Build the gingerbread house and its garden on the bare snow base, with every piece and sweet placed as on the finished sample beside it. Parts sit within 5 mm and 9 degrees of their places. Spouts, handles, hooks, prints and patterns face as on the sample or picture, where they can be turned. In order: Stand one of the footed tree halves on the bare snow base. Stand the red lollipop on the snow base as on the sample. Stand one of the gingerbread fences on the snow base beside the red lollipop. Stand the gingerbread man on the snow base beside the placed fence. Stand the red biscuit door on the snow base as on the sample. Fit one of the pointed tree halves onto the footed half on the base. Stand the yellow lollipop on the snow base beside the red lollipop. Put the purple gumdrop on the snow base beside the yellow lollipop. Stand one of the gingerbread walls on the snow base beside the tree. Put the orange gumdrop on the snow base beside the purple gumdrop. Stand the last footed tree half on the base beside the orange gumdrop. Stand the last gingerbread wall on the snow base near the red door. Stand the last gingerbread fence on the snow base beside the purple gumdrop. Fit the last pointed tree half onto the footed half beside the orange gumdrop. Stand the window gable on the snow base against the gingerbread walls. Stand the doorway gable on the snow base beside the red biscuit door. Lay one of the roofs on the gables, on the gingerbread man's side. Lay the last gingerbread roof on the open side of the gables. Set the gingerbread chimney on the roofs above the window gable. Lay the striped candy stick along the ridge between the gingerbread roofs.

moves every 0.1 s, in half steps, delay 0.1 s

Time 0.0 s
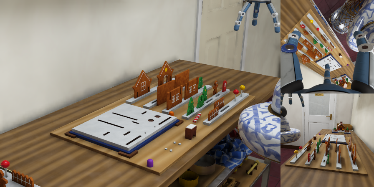C520 R609566625500600501480501402142t500418647i571541647m429541647e648498553

hold
R495506507500506500500t500506500i495497500m505497500
R489516518500514500500t500512500i490494500m510494500
R482526528500524500500t500511500i490494500m510494500
R477534534500530500500t500509499i491495499m509495499
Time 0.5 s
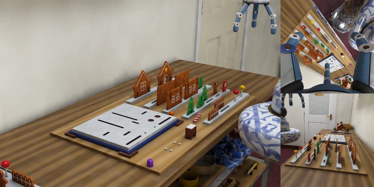C520 R607570628500600501470501404126t500429647i562535647m438535647e642497555

R474540540500534500500t500506500i491495500m509495500
R474542543500536500500t500505500i490495500m510495500
R474542543501536501500t500506500i490494500m510494500
R474540540503536500500t500507500i490494500m510494500
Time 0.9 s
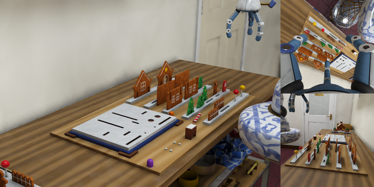C520 R602578637500600500447500415104t500436647i550529647m450529647e622495560

R474540540501536499500t500508500i490494500m510494500
R473540541500536500500t500508500i490494500m510494500
R474540543501536501500t500508500i490494500m510494500
R476540541501536501500t500508500i490494500m510494500
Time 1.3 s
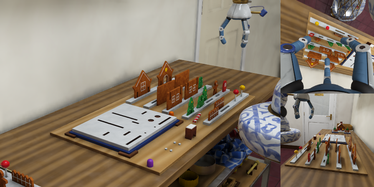C520 R597587645501600500426501432079t500446647i539522647m461522647e603500568

R474540540501536501500t500508500i489494500m511494500
R474540540500534500500t500510500i489494500m511494500
R476540541500534500500t500512500i490494500m510494500
R476540541501536501500t500512500i495497500m505497500
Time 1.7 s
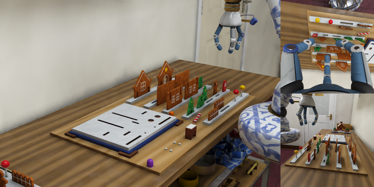C520 R591596654501600499411501454052t500458647i526515647m474515647e591507577

R474540540501536501500t500512500i496498500m504498500
R474540540501536501500t500509500i499499500m501499500
R476540541500536500500t500509497i487492495m513492495
R474540540500534500500t500502500i499499500m501499500
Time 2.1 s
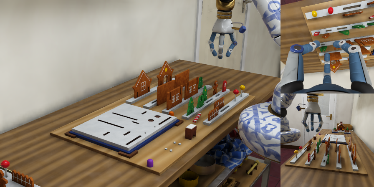C520 R586605663501600499402500479035t500471646i521512646m479512646e583515586

R474540540501534501500t500504499i496498498m504498498e465546535
R476540541503536500500t500512497i489494495m511494495
R474540540501536499500t500501501i504502501m496502501
R474540540500536500500
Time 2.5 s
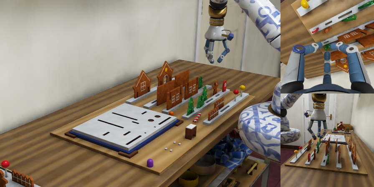C520 R580613672501600500400501505017t500480644i513508643m487507643e576526594

R476540541501536501500
R476540541501534501500
R474540540501534501500
R474540540501536501500
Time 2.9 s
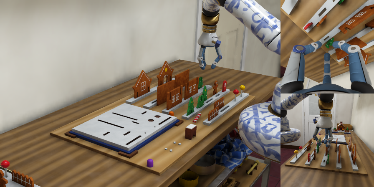C520 R575622681501600499405501531035t500474647i522512646m478512646e573537602

R479536536501532501500
R482530530500526500500
R488520519500518500500
R494508508
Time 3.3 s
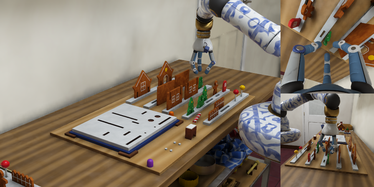C520 R571629687501600499413501549035t500474647i522513646m478513646e573546608

R499500501
hold
R500500500
R500504497501498501500
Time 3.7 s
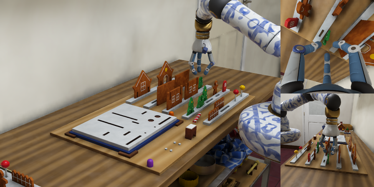C520 R571629687500600500413500550035t500474647i522513646m478513646e573546609

R500512494501496501500t500501500
R500520494500494500500t500506500i496498500m504498500
R500526494e492512497
R502530496500496500500i496498500m504498500e490516498
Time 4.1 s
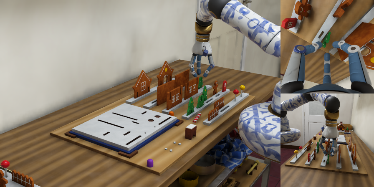C520 R571633686500600500412500547029t500478647i520511646m480511646e572547608

R500536497t500504498i496498498m505498498
R500540500t500509496i489494495m511494495
R500540500t500505500i496498500m504498500
R500528500t500502502i494497502m505497502
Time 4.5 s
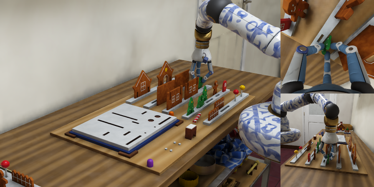C520 R571641686500600500411500546012t500486644i512507644m488507644e571551609

Rt500495502i501500503m499500503
R500502500i498499501m502499501
Rt500507498i494496497m506496497
Rt500517493i484491490m516491490
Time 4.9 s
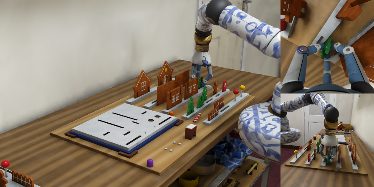C520 R571643686500600500411500546011t500483646i511506646m489506646e570551609

Rt500504500i499500500m501500500
R500484497t500503498i495496498m505496498
R497460494t500510494i486491491m514491491
R487438480500502500500t500518489i478486483m522486483
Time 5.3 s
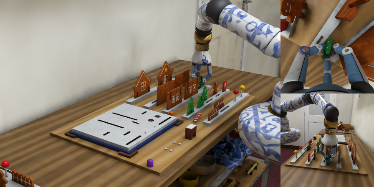C520 R571639685500600500411500546004t500487646i507505645m493505645e571549608

R472426461t500516491i481488486m519488486
R457432442t500516491e477450440
R448446429497502500500e473458432
R441464421e473464430
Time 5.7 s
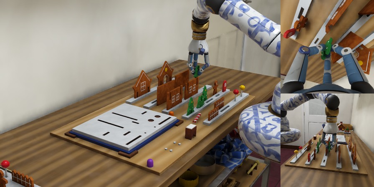C520 R562625674499600500412499547002t500487645i506504644m494504644e566538596

R440474417497502500500e476468430
R437484414496502498500
R438492413496502498500
R438498413497502500500
